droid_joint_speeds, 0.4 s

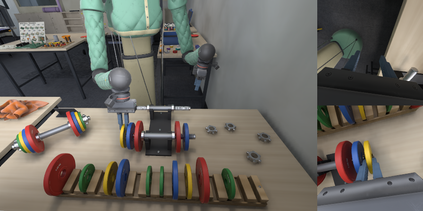R joints 11 8 -14 107 0 -98 32, 728 -197 916, 32 -11 -94, -32 -95 0, 13. L joints -7 19 -5 125 28 -115 87, 494 266 914, -5 -13 -99, 92 -40 0, 55. Torso joints 910. Base. Camera 1212 -159 1365, -78 19 -59, 26 96 -3

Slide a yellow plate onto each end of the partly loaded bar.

[0.03, -0.04, -0.03, -0.05, -0.03, -0.01, 0.02, 0.75, 0.00, 0.00, 0.00, 0.00, 0.00, 0.00, 0.00, 0.50, 0.000, 0.000, 0.000, 0.000]
